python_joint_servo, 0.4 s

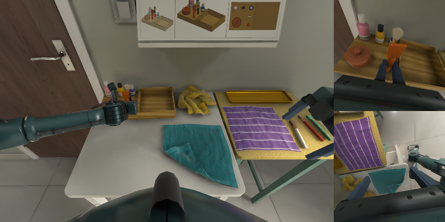R joints 111 90 -106 124 -82 85 -57, 348 -354 206, 9 17 -98, -100 0 -9, 110. L joints 63 40 -90 98 10 -61 87, 602 174 76, 82 4 -58, 6 -100 1, 16. Torso joints 410. Base. Head 0 46. Camera 110 0 539, 70 0 -72, 0 -100 0
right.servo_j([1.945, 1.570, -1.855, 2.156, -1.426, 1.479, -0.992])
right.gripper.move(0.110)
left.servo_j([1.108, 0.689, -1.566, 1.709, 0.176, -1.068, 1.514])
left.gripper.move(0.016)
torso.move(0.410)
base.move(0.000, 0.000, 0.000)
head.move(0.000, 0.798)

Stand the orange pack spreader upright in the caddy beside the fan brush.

left.servo_j([1.080, 0.680, -1.567, 1.686, 0.134, -1.050, 1.534])
left.gripper.move(0.006)
head.move(0.000, 0.797)
